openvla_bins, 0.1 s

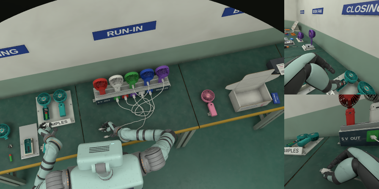R -270 233 1914, -82 36 45, -17 -90 41, 2, tips 13 29 104, 13 50 106, 6 37 54. L -566 175 1680, 6 -50 86, 100 7 -2, 11, tips 13 -23 104, 13 -56 106, 5 -36 62. Base. Camera 1894, 2 -41 -91

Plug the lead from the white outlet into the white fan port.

130 122 117 128 134 140 0 128 129 128 128 128 128 128 128 128 128 128 128 128 128 128 35 128 128 128 128 128 128 128 128 128 128 128 128
